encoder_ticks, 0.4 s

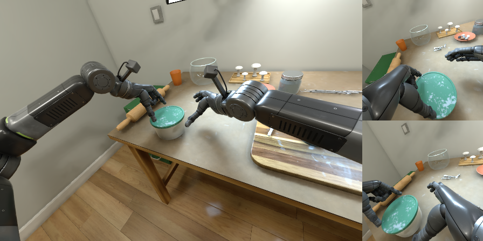R joints 116 -2 -90 67 80 -29 83, 628 276 94, -21 80 -56, 97 25 0, 96, tips 15 -36 107, 21 128 108, 4 125 111, -13 125 108, -32 117 92. L joints -34 103 72 101 90 -63 47, 597 388 106, 10 -34 -94, -96 -26 0, 67, tips 15 10 124, 15 -101 125, 6 -44 74, -10 -40 66, -22 -39 59. Torso joints 68. Head 31 18. Camera 269 51 377, 64 49 -60, 48 -86 -19
3365,2027,1022,2816,2960,1720,2993,96,15,-36,107,21,128,108,4,125,111,-13,125,108,-32,117,92,1664,3220,2864,3194,3070,1331,2586,67,15,10,124,15,-101,125,6,-44,74,-10,-40,66,-22,-39,59,68,2399,2256

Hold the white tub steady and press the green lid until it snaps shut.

3345,2024,1020,2812,2944,1743,3002,96,15,-36,106,21,130,107,4,131,108,-13,131,104,-30,125,83,1621,3223,2909,3195,3057,1321,2592,58,15,3,126,15,-97,126,6,-44,73,-10,-40,65,-21,-39,58,68,2400,2258
